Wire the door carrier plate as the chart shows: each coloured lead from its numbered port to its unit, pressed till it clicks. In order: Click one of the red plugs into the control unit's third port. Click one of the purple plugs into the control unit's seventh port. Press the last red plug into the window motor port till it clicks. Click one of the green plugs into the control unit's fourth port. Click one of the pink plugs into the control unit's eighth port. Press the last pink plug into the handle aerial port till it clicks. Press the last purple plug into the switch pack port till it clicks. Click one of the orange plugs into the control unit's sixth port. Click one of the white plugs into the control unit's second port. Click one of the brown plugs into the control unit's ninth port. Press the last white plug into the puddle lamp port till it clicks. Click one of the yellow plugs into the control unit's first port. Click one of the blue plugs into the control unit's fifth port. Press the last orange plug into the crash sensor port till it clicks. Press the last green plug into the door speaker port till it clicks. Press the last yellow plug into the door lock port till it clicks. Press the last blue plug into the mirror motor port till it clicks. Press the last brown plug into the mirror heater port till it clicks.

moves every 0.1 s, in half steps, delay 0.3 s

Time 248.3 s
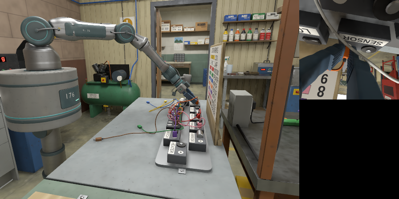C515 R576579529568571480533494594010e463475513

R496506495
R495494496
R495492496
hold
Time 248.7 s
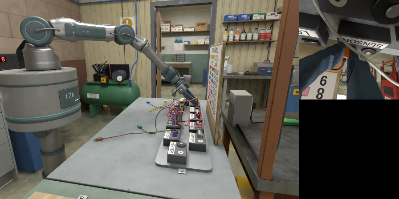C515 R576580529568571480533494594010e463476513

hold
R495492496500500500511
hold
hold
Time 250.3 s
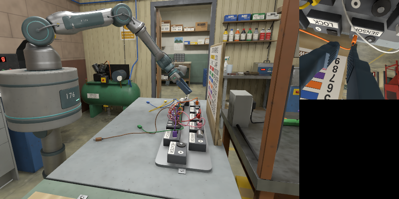C515 R560559525558576473539503592021e458446513

R402490397503518550500
R397500393509518549500
R396502392516520549500
R396504395522522548500
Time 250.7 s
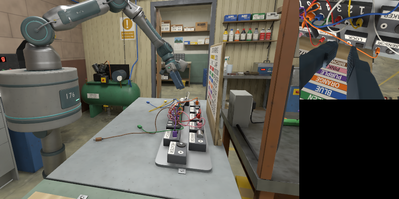C515 R542553506529590467547517587024e456431504

R397506397530524547500
R399508401538526543500
R400510403543528539500
R404516408551530532500
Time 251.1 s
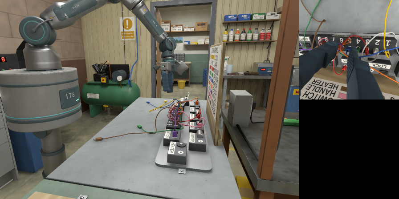C515 R521554484494598479553521582024e457425487

R412528416560534526500
R425548430565536520500
R438568445569538511500
R454578464562536503500
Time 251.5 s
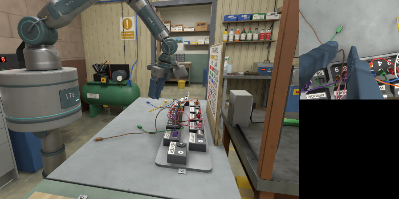C515 R501558465471594518567506574024e458426461

R470578480547530497500
R480564497531520495500
R488544506515510496500
R494522508
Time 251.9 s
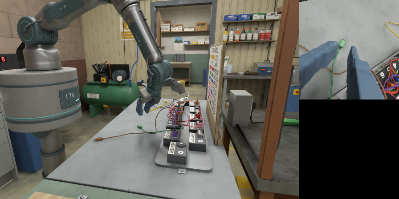C515 R492574456478575562583481553024e460444436

R496508505
hold
hold
hold
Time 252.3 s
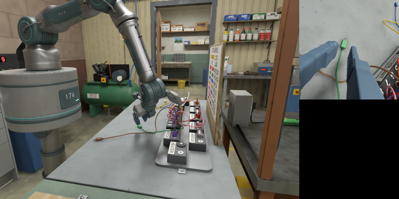C515 R490580457482571568585476548024e460451432

hold
hold
R501498506
hold
R499498504
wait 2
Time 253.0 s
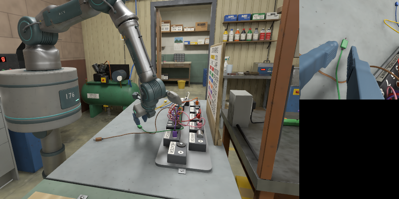C515 R491580457482571568585476548024e461451433

R491508513500502500500
R485520524500506500500
R479528532500506500500
R479528529500506500500
R488524523
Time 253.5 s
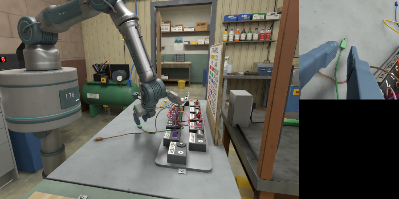C515 R490582459483571568585476547024e461452433

R497520515
R502514511
R501510508
R500508507
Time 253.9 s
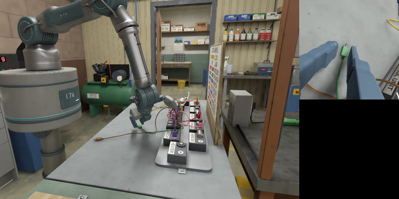C515 R487588464485571569587476544024e462455435

R499506504
R499506504
R501506506
R499504504
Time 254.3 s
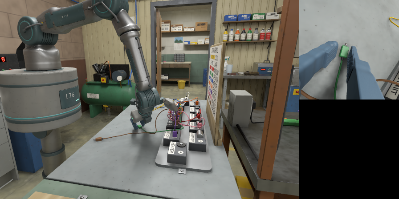C515 R487590466485571569587476544024e463457435

hold
hold
R499502504501500498476
hold
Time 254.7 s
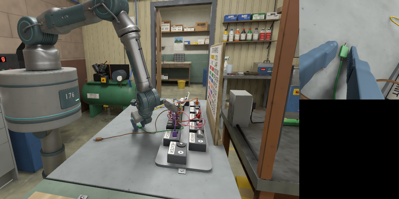C515 R488591466485571568587476544024e463458436

hold
hold
hold
hold
R499488502
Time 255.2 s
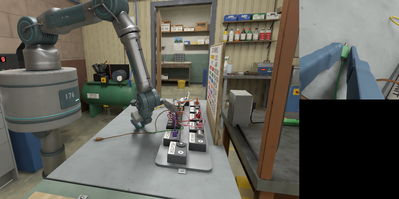C515 R488591466485571569586476544015e463458436

R500472500496498502500
R505446504486486505500
R510424510471474506500
R519406521449460505500
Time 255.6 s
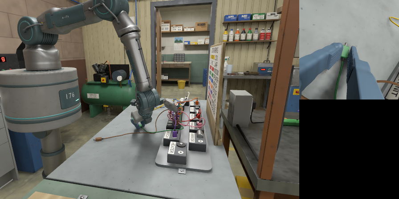C515 R488589466485572568586476544015e463456436

R529400531432450502500
R545408543419446493500
R562422555415446480500
R575440567420450467500
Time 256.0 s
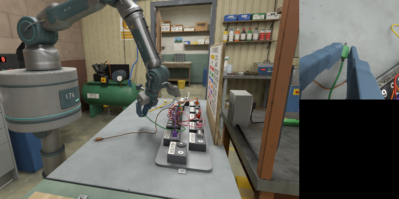C515 R492572470468588536572498569015e462435456

R585452577430454454500
R589460585444456444500
R591460589458458439500
R590464593472460437500
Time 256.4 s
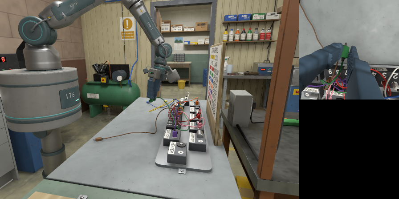C515 R507559483486595473548530582015e456424489

R588470596486462438500
R587476598500462443500
R584482598511464448500
R574502591519466457500
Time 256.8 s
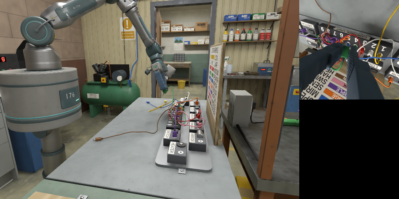C515 R526552502535582455538531587015e450424508

R562522582523468465500
R536518553515478479500
R510506520
hold
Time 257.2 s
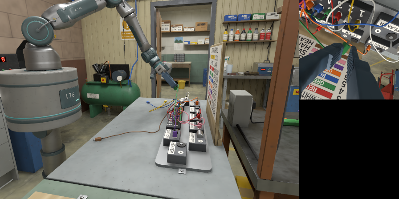C515 R542553521567570476523512597000e450429513

hold
R497498498
hold
R497496498500500500510
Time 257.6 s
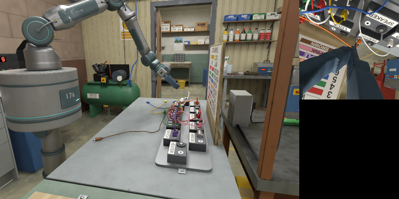C515 R544554523570568480520508598000e451430513

R494498495502506501506
R491502491508514503510
R485508487512528507500
R479512477519542511514
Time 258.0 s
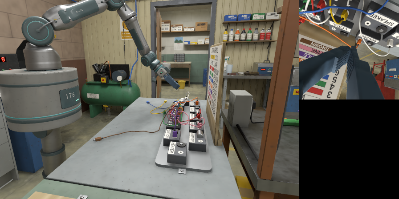C515 R543554523570569479521508597010e451430513

R472516474525554516500
R468518472531560518507
R466520472536564519500
R466520475540566519500
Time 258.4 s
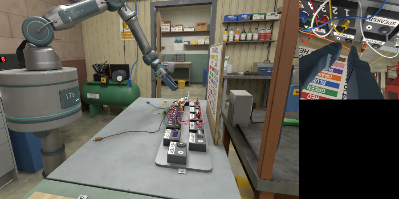C515 R540557519557577471548498588017e452431513

R465520477545566520500
R467520478546564521500
R467518478546566521500
R467518481549566521503
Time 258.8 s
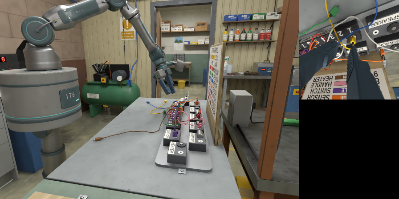C515 R533562514532591474583486554024e454431507

R469520482547566520500
R472522484546562519500
R477530488537550514500
R483534493527536510500
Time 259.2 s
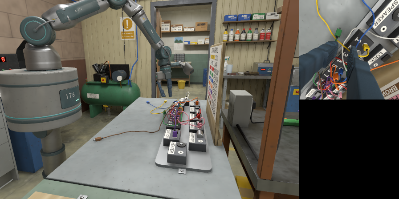C515 R527566510510599498599490504027e458432496

R490534497516520505500
R494528498506508502500
R497514500
hold
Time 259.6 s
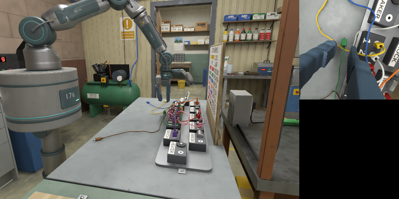C515 R524574509505599516597500475027e462436489

hold
hold
hold
R497498498
R495498496
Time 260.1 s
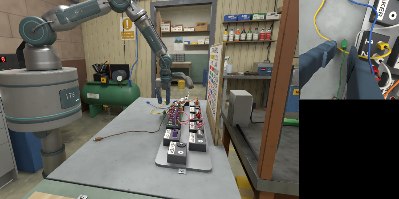C515 R524576509504599516597500474027e463438489

R495496496
hold
hold
hold
R495514506497484498500
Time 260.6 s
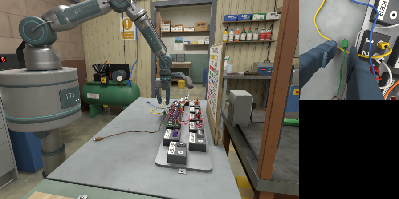C515 R524576509504599516597500474027e463437489

R493530517492468497500
R492542524490458497500
R494542522490456497500
R495534511492470497500
R500522497
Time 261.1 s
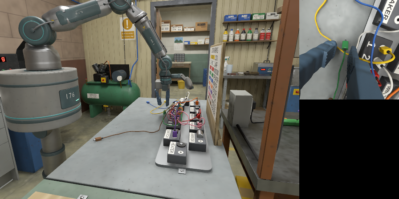C515 R523580511503599513599498489027e464442492

R499512492
R499508492
R501506496
R501506496
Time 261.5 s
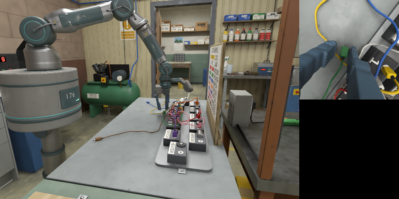C515 R523587513502600509600497507027e465448495

R499506494
R499504494
R498502496
hold
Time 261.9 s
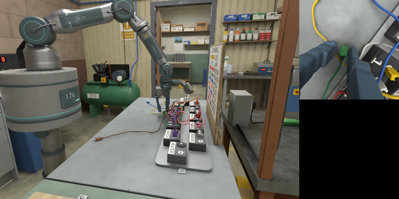C515 R524589512503600509600497507027e466449494

hold
hold
R496498502
R496500502500500500473
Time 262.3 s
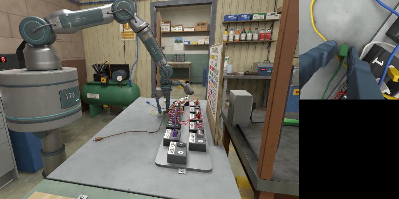C515 R524590512503600509600497507027e466450494

hold
hold
hold
hold
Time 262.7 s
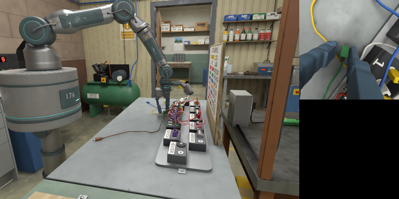C515 R524591512502600509600497506016e466450494

R496496499
hold
hold
hold
R498490499
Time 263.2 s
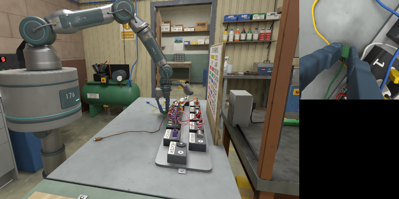C515 R523590512503600509600497506015e466450494

R497480498
R495464496
R495452494
R494432488502498501500
R491416481500496503500
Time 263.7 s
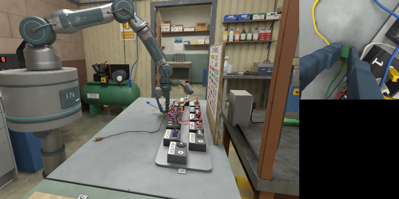C515 R523588512503600509600497506015e465447494

R491402471500496503500
R490396466499494504500
R493392455499490504500
R493390445500486503500
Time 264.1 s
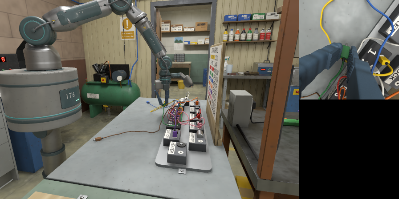C515 R522573510502599510600497508015e461433491

R494392434500482503500
R495398422499478502500
R496404410494474501500
R497408402494470498500
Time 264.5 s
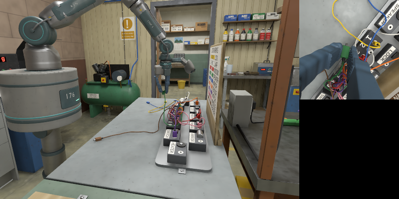C515 R521551500500599510599499516015e453418483

R502416392492466497500
R505426385492464497500
R510438378491464496500
R514450376490462493500
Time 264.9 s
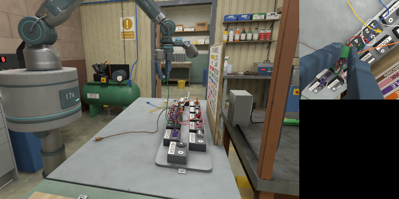C515 R520532481499600507593498536015e446407473

R519464385487460491500
R530474401485460489500
R543482435484462488500
R553490472483466485500
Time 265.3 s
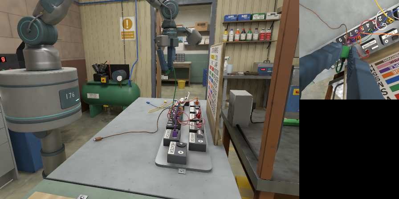C515 R523520456502600501580498560015e442404463

R560502519483472485500
R562510558485476484500
R558520587484480481500
R547528601485486479500
